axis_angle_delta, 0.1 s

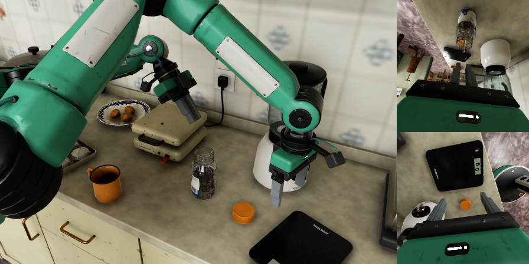R 438 -603 184, 0 -2 -100, -90 43 -1, 85. L 561 -323 250, -17 -62 -76, 96 -27 0, 13. Camera -146 -614 689, 79 31 -54, 37 -93 0

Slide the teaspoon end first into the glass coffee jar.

right position: 0.0 0.0 0.0
left position: 0.2 0.5 1.8; rotation: -0.96 -0.29 -0.01 0.4; gripper: 5.3
